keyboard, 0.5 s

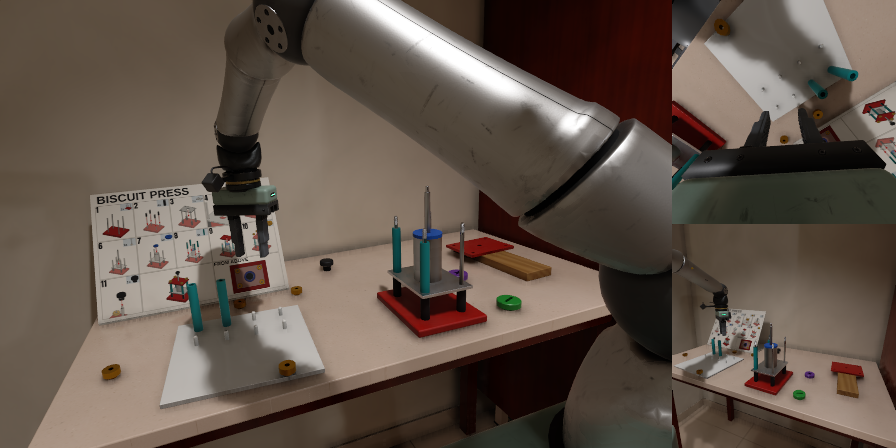R -175 220 712, 1 100 0, -97 1 26, 40. Base. Camera 387, -1 24 97, 100 6 0

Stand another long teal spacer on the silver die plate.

> a66 f30 w6 e5
